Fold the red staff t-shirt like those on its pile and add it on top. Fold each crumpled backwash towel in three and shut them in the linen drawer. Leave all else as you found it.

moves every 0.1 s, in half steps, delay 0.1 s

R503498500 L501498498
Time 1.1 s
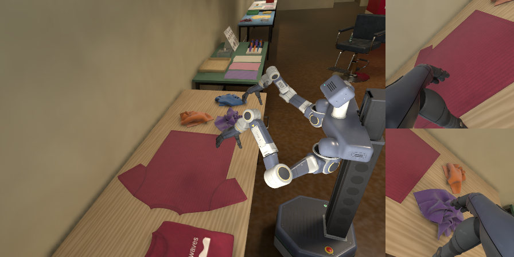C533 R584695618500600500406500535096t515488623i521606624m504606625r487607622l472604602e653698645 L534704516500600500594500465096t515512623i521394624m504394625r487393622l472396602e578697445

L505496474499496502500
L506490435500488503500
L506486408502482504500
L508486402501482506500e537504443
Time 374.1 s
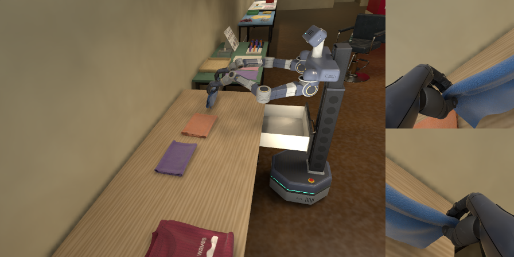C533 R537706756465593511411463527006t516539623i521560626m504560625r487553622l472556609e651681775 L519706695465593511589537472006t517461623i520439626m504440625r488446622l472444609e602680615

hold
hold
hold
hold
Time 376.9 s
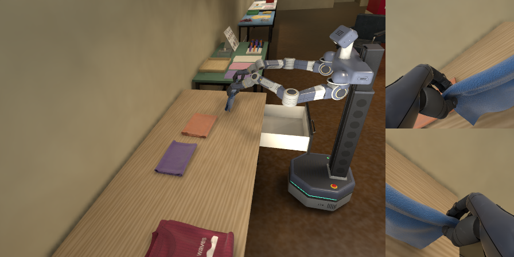C533 R579706736465593511411463528006t516539623i521560626m504560625r487553622l472556609e689681757 L560706675465593511588537472006t517461623i520439626m504440625r488446622l472444609e640680596

B442510500
B448509500
B455508500
B464506499
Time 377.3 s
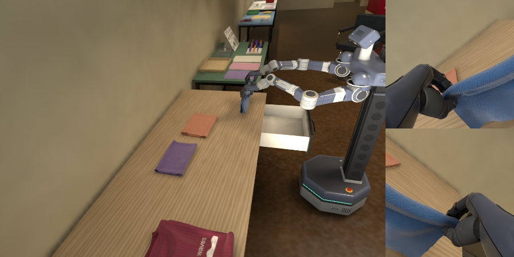C533 R601706724465593511411463528006t516539623i521560626m504560625r487553622l472556609e712681744 L582706663464593511588537472006t517461623i520439626m504440625r488446622l472444609e663680584

B474504499
B486502500
hold
hold
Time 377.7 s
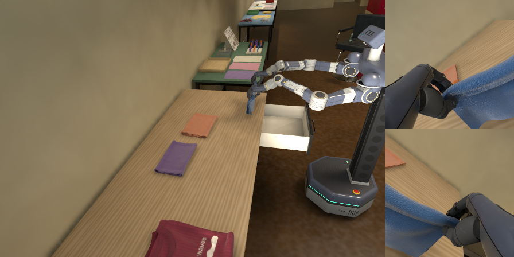C533 R610706720465593511411463528006t516539623i521560626m504560625r487553622l472556609e723681739 L591706659464593511588537472006t517461623i520439626m504440625r488446622l472444609e674680579

hold
hold
hold
hold
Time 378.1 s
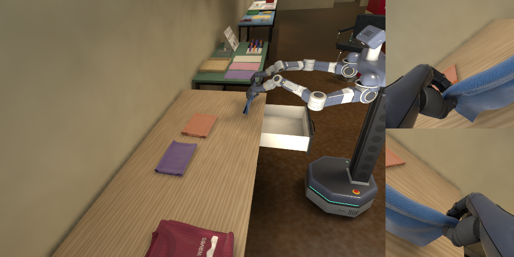C533 R609707720465593511411463528006t516539623i521560626m504560625r487553622l472556609e723681739 L590707660465593511588537472006t517461623i520439626m504440625r488446622l472444609e673680579

hold
hold
hold
hold
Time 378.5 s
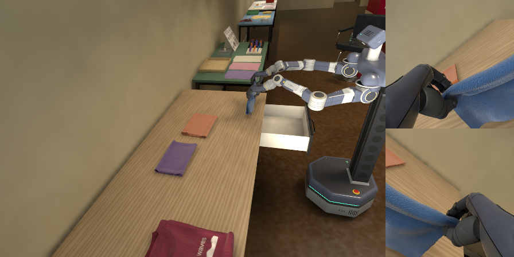C533 R609706720465593511411463528006t516539623i521560626m504560625r487553622l472556609e723681739 L591707660465593511588537472006t517461623i520439626m504440625r488446622l472444609e673680579

hold
hold
hold
hold
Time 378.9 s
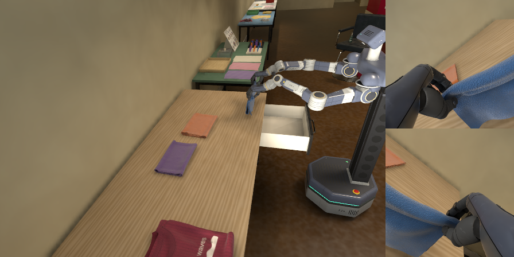C533 R610706720465593511411463528006t516539623i521560626m504560625r487553622l472556609e723681739 L591706660465593511588537472006t517461623i520439626m504440625r488446622l472444609e673680579

hold
hold
hold
hold
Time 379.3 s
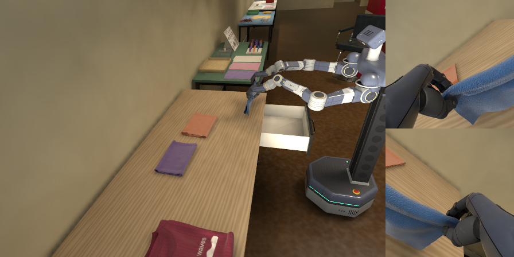C533 R609706720465593511411463528006t516539623i521560626m504560625r487553622l472556609e723681739 L591706660465593511588537472006t517461623i520439626m504440625r488446622l472444609e673680579

hold
hold
hold
hold
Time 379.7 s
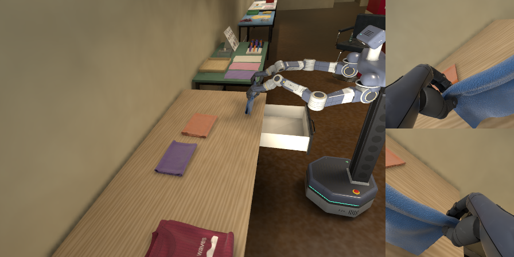C533 R609706720465593511411463528006t516539623i521560626m504560625r487553622l472556609e723681739 L591706660465593511588537472006t517461623i520439626m504440625r488446622l472444609e673680579

hold
hold
hold
hold
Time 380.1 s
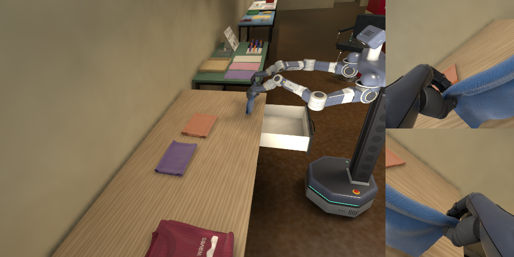C533 R609706720465593511411463528006t516539623i521560626m504560625r487553622l472556609e723681739 L591706660465593511588537472006t517461623i520439626m504440625r488446622l472444609e673680579

hold
hold
hold
R538502489500500497500 L538500489500500497500
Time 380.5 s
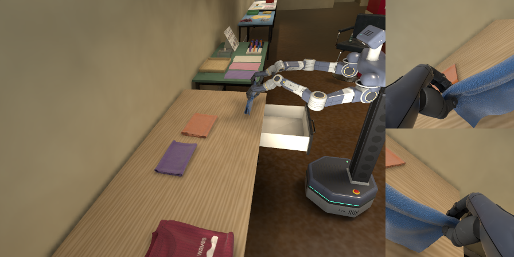C533 R609706720465593511411463528006t516539623i521560626m504560625r487553622l472556609e723681739 L591706660465593511588537472006t517461623i520439626m504440625r488446622l472444609e673680579

R574504478498500493500 L574504478498500493500
R586504474498500493500e537504535 L589504471498500493500e510504450
R587504473499500492500e535498531 L587506473497498490500e511498456
R586506474497500490500e533500527 L585508473497498490500e511498458
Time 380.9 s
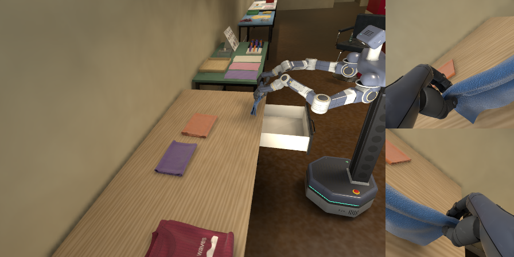C533 R624708715469594510410467528006t516539623i521560626m504560625r487553622l472556609e729682745 L605707655468594510590533472006t517461623i520439626m504440625r488446622l472444609e675681571

R583508475497500490500e529502524 L585508473497500490500e514500461
R583508475497500490500e529502521 L585508473497500490500e512500467
R583506475497500490500e526502519 L585506473496500489500e513500472
R577508477497500490500e522502514 L576510474496500489500t501482493e510500477
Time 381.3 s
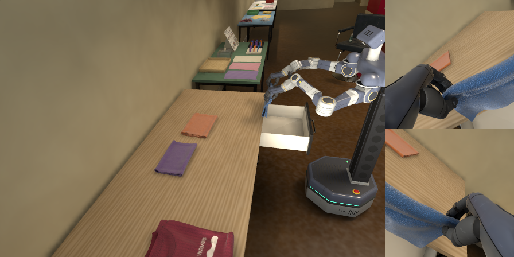C533 R642710710475596508408473529006t516539623i521560626m504560625r487553622l472556609e736682751 L624710649475596508592527472007t517461623i520439626m504441625r488446622l472444609e678681562

R567512480497500490500e519502512 L567514480497500490500e510502477
R562514481498500489500e514506508 L562516481497500490500
R562516481497500488500e512504507 L562514481497500490500r500501500
R562516481496500489500m500493498e516502509 L562514481496500489500i500515495
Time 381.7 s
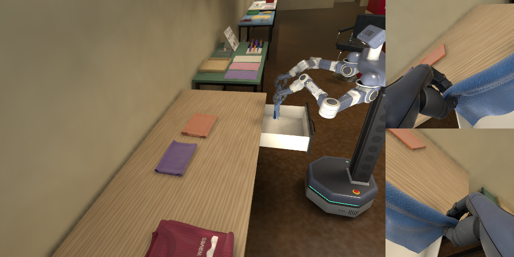C533 R657712705481598506406480529006t516539623i521560626m504559625r487553622l472556609e741683754 L638713644481598506594520471007t517462623i520439626m504441625r488446622l472444609e680681556

R560514483497500490500 L562514481496500489500
R560512483497500490500l500499500 L562514481497500490500
R562514481497500490500t501520492 L560516483497500490500r500501499l500501500
R562514481497500490500e511502506 L559514481497500490500m500507498e507502490
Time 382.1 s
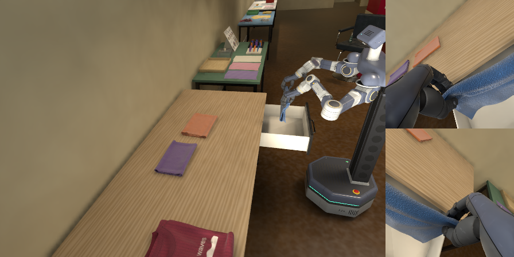C533 R670716701488599503405488530006t516539623i521560626m504559625r487553622l472555609e745684756 L652716640488599504595513471007t517462623i521440626m504441625r488446622l472444609e682682553

R559516481497500490500i499486495e511502506 L559516481497500490500e507500488
R552526484498500489500e506508502 L555524483497500490500t501480492r500501500
R546536485497500488500m500493497e508516503 L548536486496500489500i499514495
R542540487497500488500r500499500 L542540487495500486500m501507497
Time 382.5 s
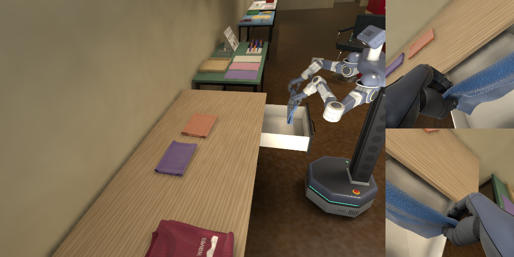C533 R683721697495600502405495530006t516538624i521559626m504558625r487553622l472555609e747686757 L664721636495600502595505471006t517463624i521441626m504442625r487447622l472445609e684683550

R542540487497498488500 L541540488495500486500r500501500l501501500
R542540487497500488500i500486495 L542540487497500488500i499514495
R541540488497500488500 L540540487496500489500r500501500
R529542491497500490500l500499500 L527540490497500490500
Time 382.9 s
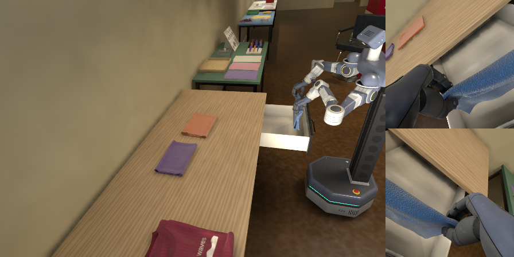C533 R692730694504600499405505530006t516538624i521559626m504558625r487552622l472555609e749690757 L673730634505600499595495471006t517463624i521441626m504443625r487447622l473446609e685688549

R514544495496500492500e508518499 L515542496499500492500e508516496
R507544498496500492500t501522491 L506544499498500493500
R506542499498500493500 L506546499498500493500t501478491
R506544499498500493500 L507544498498500493500r500501500
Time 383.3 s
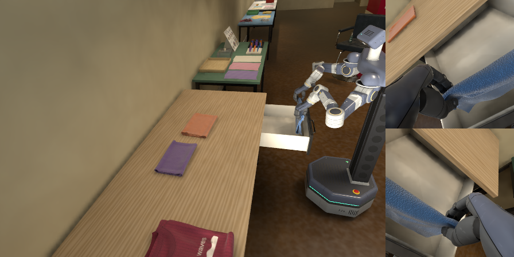C533 R695740693511599496405511529006t517538624i522558626m504557625r487552622l472554609e751695757 L676740633511599497595489471006t517463624i521442626m504443625r487448622l473446609e687692548

R506540499499500494500 L507540498498500493500
R504524498501500496500 L504524498
hold
hold
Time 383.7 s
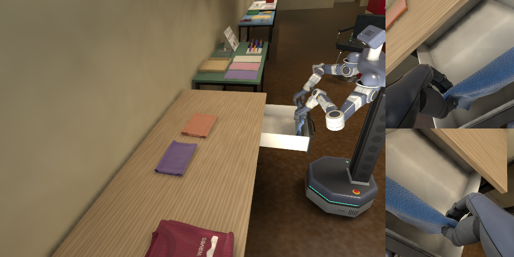C533 R696747693515599496406515529005t517538624i522558625m504557625r487552622l472554609e752699756 L677747632515599496594485471006t517463624i521442626m504443625r487448622l473446609e688697548

hold
hold
hold
hold
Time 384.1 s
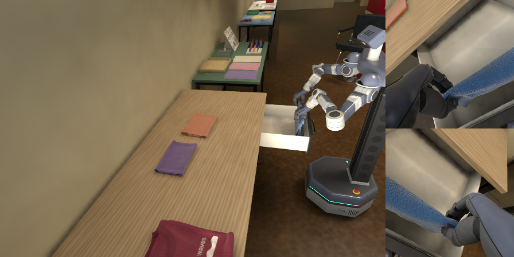C533 R696747693515599496406515529005t517538624i522558625m504557625r487552622l472554609e752699756 L677747632514599496594485471006t517463624i521442626m504443625r487448622l473446609e688697548

hold
hold
hold
hold
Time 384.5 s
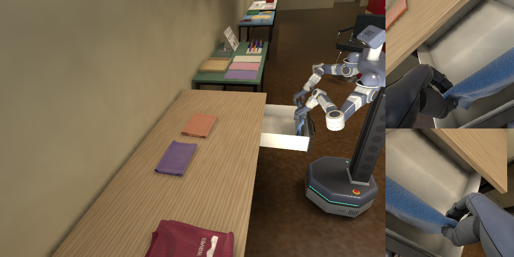C533 R696747693515599496406515529005t517538624i522558625m504557625r487552622l472554609e752699756 L677747632514599496594485471006t517463624i521442626m504443625r487448622l473446609e688697548

hold
hold
hold
hold
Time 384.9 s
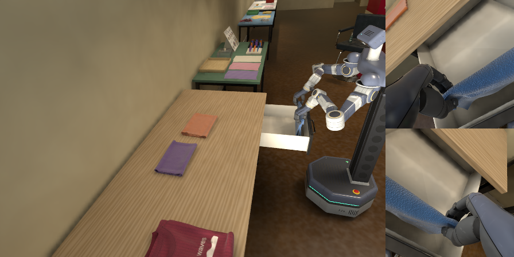C533 R696747693515599496406515529005t517538624i522558625m504557625r487552622l472554609e752699756 L677747632514599496594485471006t517463624i521442626m504443625r487448622l473446609e688697548

hold
R499514502498500496500 L500512500498500496500
R496530502e503506500 L496528502498500493500e499506504
R496534502498500496500 L493534502499500494500e500508503
